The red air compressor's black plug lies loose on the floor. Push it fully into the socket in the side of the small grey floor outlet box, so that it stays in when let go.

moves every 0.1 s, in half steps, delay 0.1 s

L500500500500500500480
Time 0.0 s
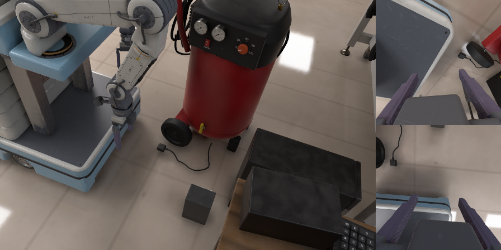C548 R468718426500600500467500406080e491585417 L458738534505590457598503519080e465627611

L504496500500506500500
L513488501501514497500
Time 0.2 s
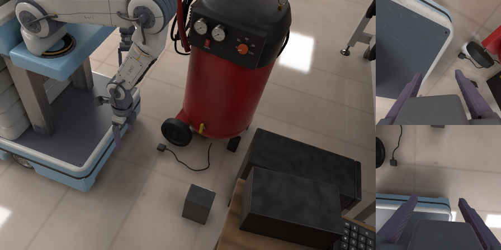C548 R468718426500600500467500406080e491585417 L458738534505590457598503519060e465627611

L526480505502524495500
L536474505503534492500
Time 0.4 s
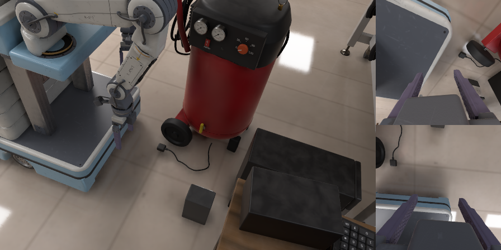C548 R468719426500600500467500406080e491586417 L460736534503590457599502512060e473625610

L545470506505540490500
L549466504505544490500
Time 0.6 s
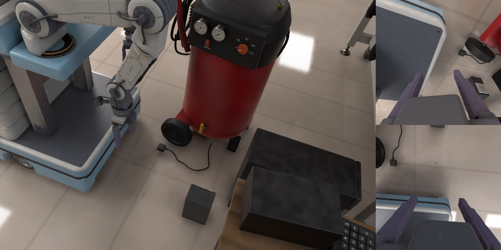C548 R468719426500600500467500406080e491586417 L463735535501591458600501504060e478623608

L553464505505546490500
L555462502503546490500
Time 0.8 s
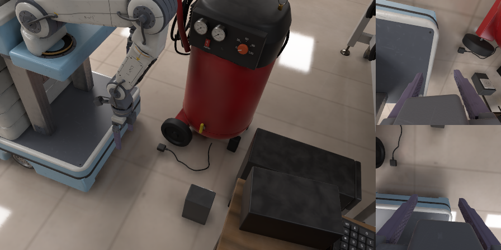C548 R468719426500600500467500406080e491586417 L467732535499591459600498491060e490619603

L555460502503546490500
L555456502505546491500
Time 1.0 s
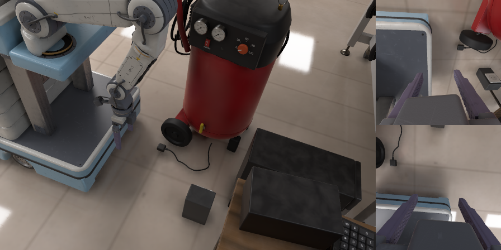C548 R468719426500600500467500406080e491586417 L472728536495592460597495477060e501613596

L555454502507546491500
L554454500508546493500
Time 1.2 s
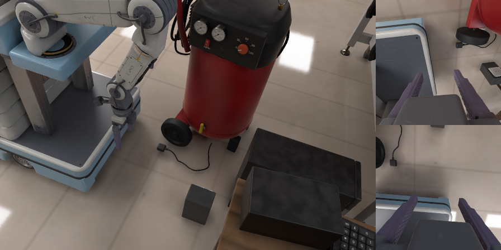C548 R468719426500600500467500406080e491586417 L476725536492592463593493464060e509606588

L553454498510546492500
L500500500500500500500
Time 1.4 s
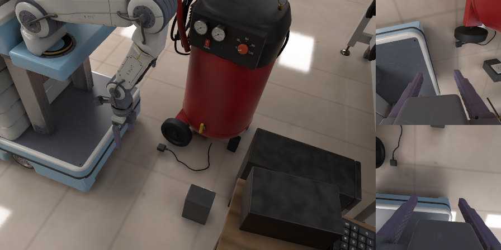C548 R468718426500600500467500406080e491585417 L478723536492593464591493460060e513601583

R500500500
hold
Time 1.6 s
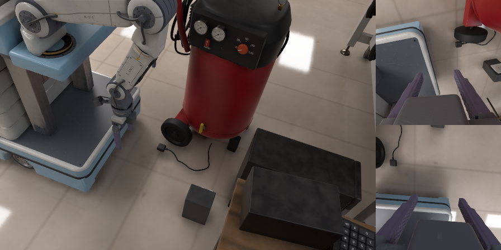C548 R468719426500600500466500406080e491586417 L477723536491593464591493460060e513601583

L502500499
hold
R501500502504500499500
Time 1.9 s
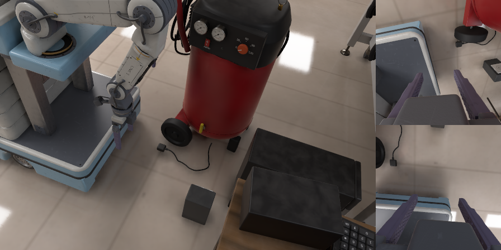C548 R468718426500600500467500406080e491585417 L478723536491593464591493460060e513601583

R501500504509498494500
R505502507517494489500
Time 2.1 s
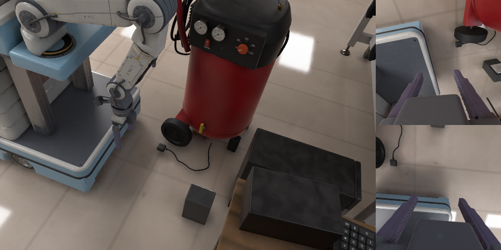C548 R468718426500600501467501406080e491585416 L478723536491593464591493460060e513601583

R506502510525492486500
R507500512531490481500
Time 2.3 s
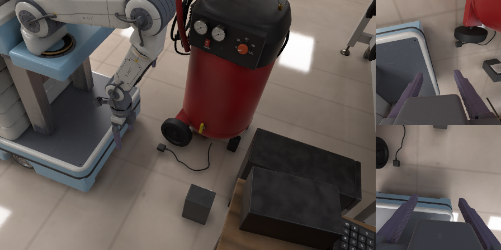C548 R469718426503600504468505405080e490586414 L478723536492593464591493460060e513601583

R508498514535488480500
R506498515536488477500
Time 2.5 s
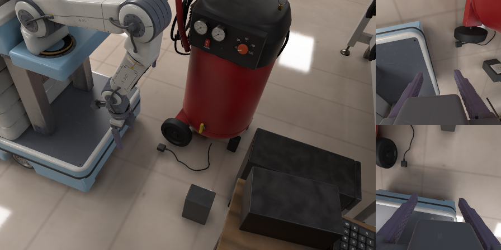C548 R469719427507599512471514405080e487587407 L478723536492593464591493460060e513601583

R507496517536488477500
R507496517538488476500
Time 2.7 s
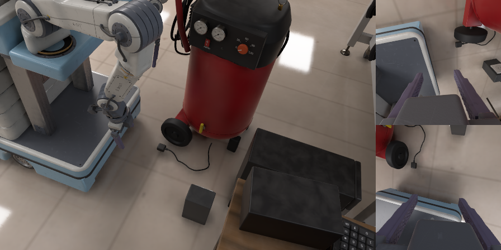C548 R470718429514596526477528407080e480589395 L478723536492593464591493460060e513601583

R508494516539488478500
R506494515539488478500
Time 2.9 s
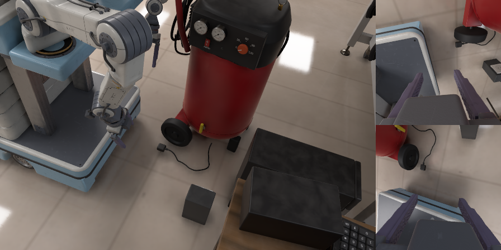C548 R471718430520591536482540410080e475591388 L478723536492593464591493460060e513601583

R504494516537488479500
R503494514536488477500
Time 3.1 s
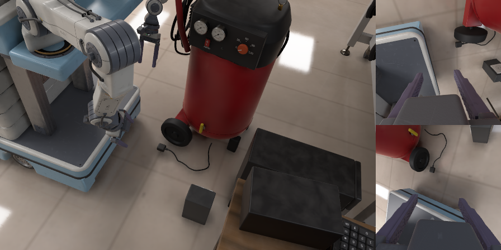C548 R471717431524585547488550415080e470594383 L478723536492593464591493460060e513601583

R504494516536488477500
R503492514536486477500
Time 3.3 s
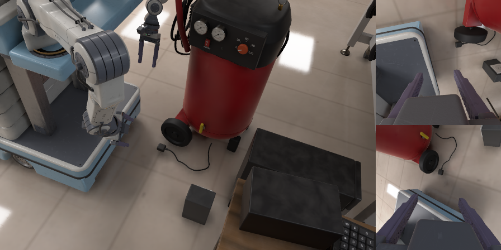C548 R472717432528578556494560420080e466598379 L478723536492593464591493460060e513601583

R503492514536486477500
R503490514537486479500
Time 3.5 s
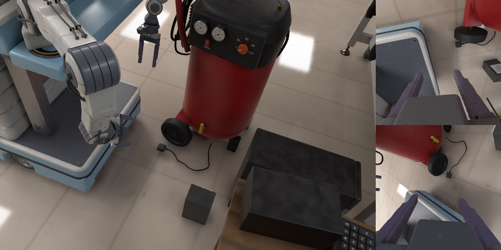C548 R472716434530570565502568427080e463602376 L478723536492593464591493460060e513601583

R501492514537488479500
R501492513533490481500
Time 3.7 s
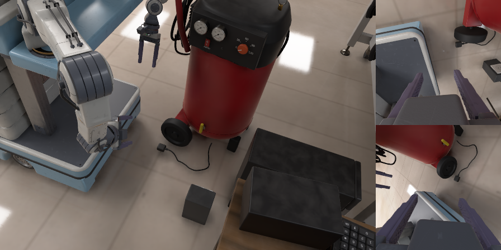C548 R472716435532560573509575434080e460607374 L478723536492593464591493460060e513601583

R500492511529490482500
R500494506523492487500
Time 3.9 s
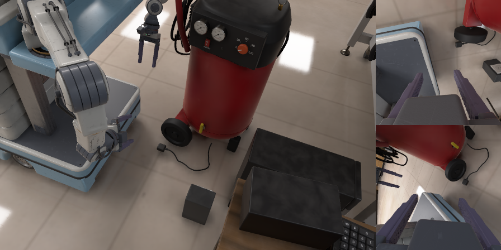C548 R472715436533551580515580442080e458612372 L478723536492593464591493460060e513601583

R500496504
hold
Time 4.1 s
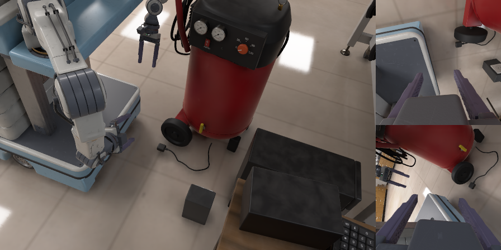C548 R472714436533544584520583448080e458614372 L478723536492593464591493460060e513601583

R500500500502500499500
hold
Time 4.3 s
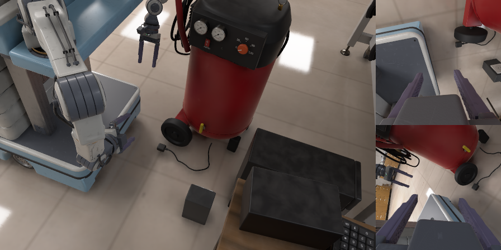C548 R472714437532543584521584449080e458615372 L478723536492593464591493460060e513601583

hold
hold
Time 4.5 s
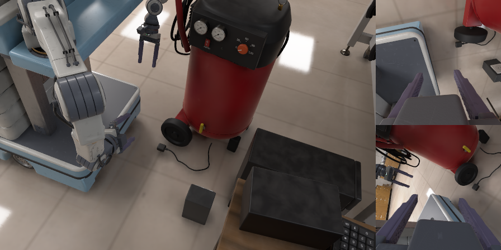C548 R472714437533543584521584450080e457615372 L478723536492593464591493460060e513601583

R500496500 L500496500
R500486500e500484500 L500486500e502486499
R500470500e500470500 L500470500e502470499
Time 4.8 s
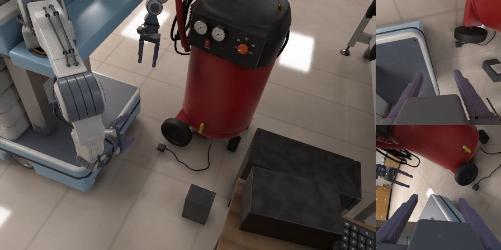C548 R472714437533542584521584450080e457615372 L478723536492593464591493460060e513601583

R500454500e500456500 L500456500e502456499
R500444500e500444500 L500444500e500444500
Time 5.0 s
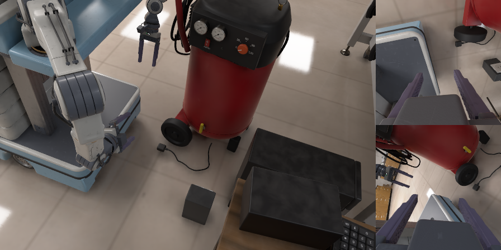C548 R472711436533543584521584450080e457610372 L478720536491593464591493460060e513597582

R500432500e500434500 L500434500e499432498
R500434500e500434500 L500434500e499434498
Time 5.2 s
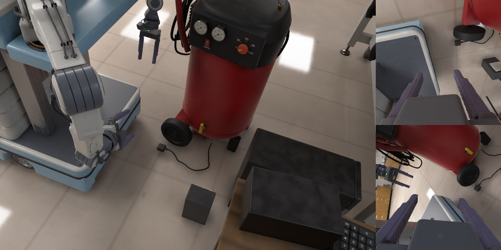C548 R472706436533542584521584450080e457605372 L478715536491593464591493460060e513591582

R500438500e500438500 L500438500e499438498
R500448500e500448500 L500446500e500446500
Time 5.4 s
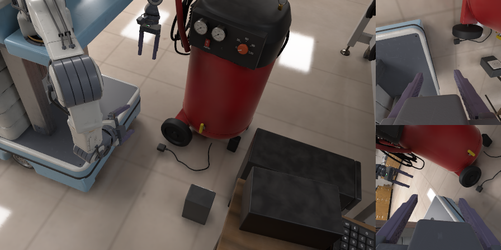C548 R472700436533543584521584450080e457600372 L478709536491593464591493460060e513586582

R500448500e500448500 L500448500e500448500
R500448500e500448500 L500448500e500448500
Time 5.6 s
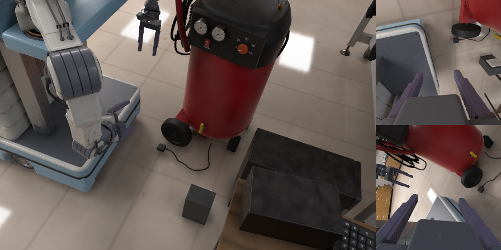C548 R472697436533543584521584450080e457597372 L478706536491593464591493460060e513584582

R500450500e500450500 L500450500e500450500
R500450500e500450500 L500448500e500450500
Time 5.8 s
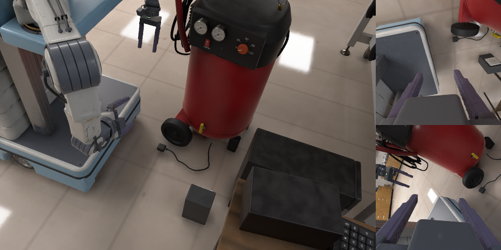C548 R472691436533543584521584450080e457591372 L478700536491593464591493460060e513577582

R500448500e500448500 L500448500e500448500
R500446500e500448500 L500448500e500448500
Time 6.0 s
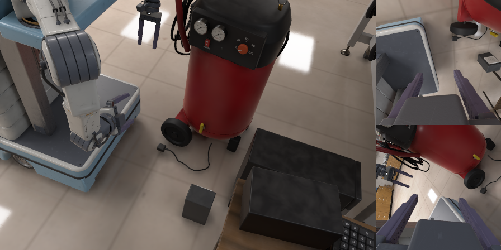C548 R472688436533543584521584450080e457589372 L478697536491593464591493460060e513575582

R500450500e500450500 L500452500e500452500
R500454500e500456500 L500454500e500456500
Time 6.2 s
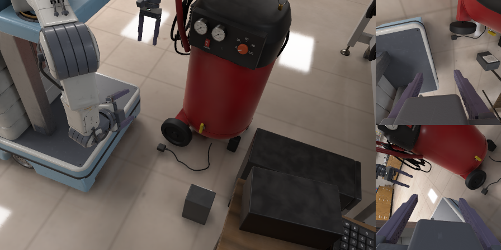C548 R472684436533543584521584450080e457584372 L478692536491593464591493460060e513570582

R500452500e500452500 L500452500e500452500
R500454500e500454500 L500452500e500454500
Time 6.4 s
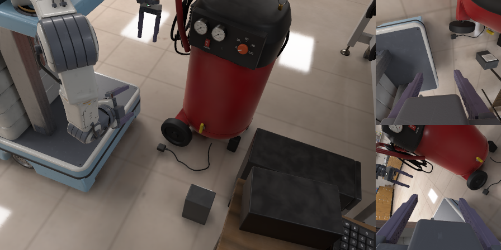C548 R472680436533543584521584450080e457580372 L478689536491593464591493460060e513566582

R500458500e500460500 L500458500e501460502
R500470500e500470500 L499470498e503472501
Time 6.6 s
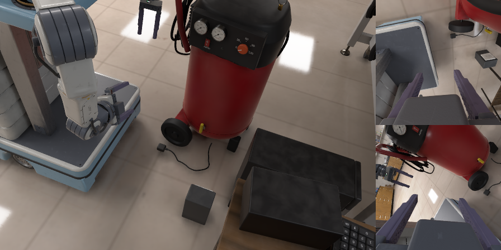C548 R472675436533543584521584450080e457576372 L478684536491593464591493460060e513562582

hold
hold
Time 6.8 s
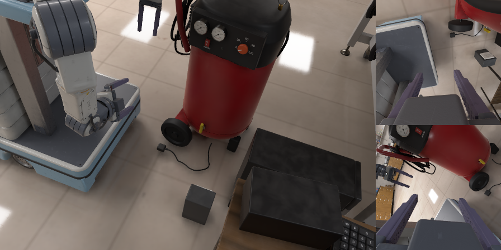C548 R472672436533543584521584450080e457572372 L478681536491593464591493460060e513559582

hold
hold
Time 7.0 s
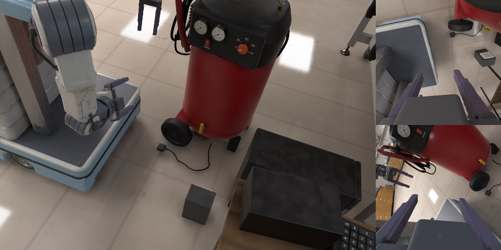C548 R472672436533543584521584450080e457572372 L478681536491593464591493460060e513559582

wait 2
L506498493503506497500
L513500484503514492500
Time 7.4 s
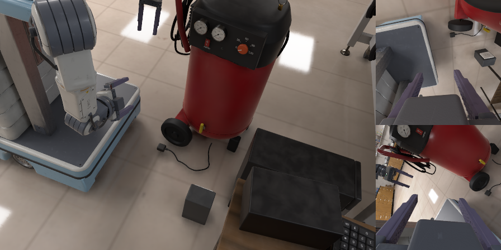C548 R472672436533543584521584450080e457572372 L478681536491593464591493460060e513559582

L520502475506524487500
L526504468509530484500
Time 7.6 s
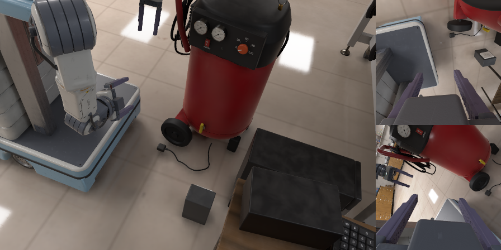C548 R472672436533543584521584450080e457572372 L479681535492593465590492457060e515559580

L528506463510536483500
L533510459512538480500
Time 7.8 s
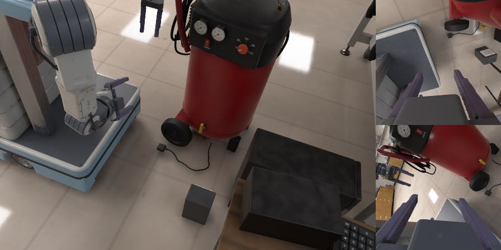C548 R472672436533543584521584450080e457572372 L481681532493594467586489450060e519559573

L533512457511538479500
L534514455511538479500
